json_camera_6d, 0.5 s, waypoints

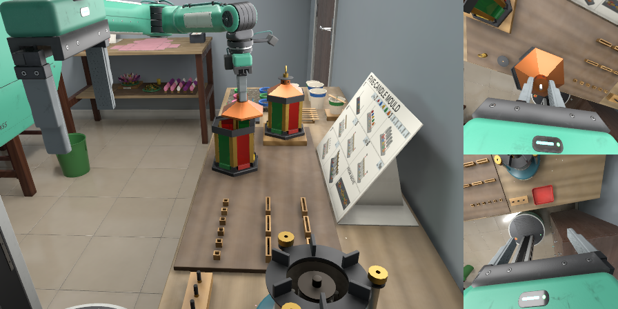R -159 -40 402, 3 89 45, -7 46 -89, 110. L 29 -169 1056, 5 89 45, 9 44 -89, 31. Base. Camera 575, -3 -89 -45
{"right": {"position": [-0.159, -0.040, 0.402], "rotation": [0.997, 0.003, -0.079, -0.071, 0.455, -0.888], "gripper": 0.110}, "left": {"position": [0.029, -0.169, 1.056], "rotation": [0.994, -0.086, 0.063, 0.095, 0.443, -0.891], "gripper": 0.031}, "base": [0.000, 0.000, 0.000]}

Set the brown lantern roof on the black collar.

{"right": {"position": [-0.159, -0.040, 0.402], "rotation": [0.997, 0.002, -0.079, -0.071, 0.455, -0.888], "gripper": 0.110}, "left": {"position": [0.005, -0.157, 1.081], "rotation": [0.993, -0.087, 0.074, 0.105, 0.442, -0.891], "gripper": 0.021}, "base": [0.000, 0.000, 0.000]}
